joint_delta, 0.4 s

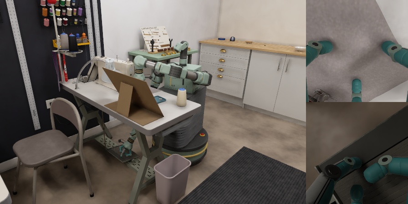R joints 14 15 -26 50 154 42 15, 494 -331 144, 51 -27 -82, -85 -27 -45, 9, tips 0 0 147, 17 10 109, -16 9 108. L joints 110 -14 -84 68 -113 120 107, 423 -172 775, 0 -1 -100, 44 90 -1, 85, tips 0 50 146, 44 -25 147, -43 -26 147. Torso joints 20. Base. Camera 1755 817 1384, -77 -50 -39, -55 84 1

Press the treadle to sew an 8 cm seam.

R503496500485501491503501t500499500i500501500m500500500 L501492491474501500480501t500500500i499500500m498501500 B500500500
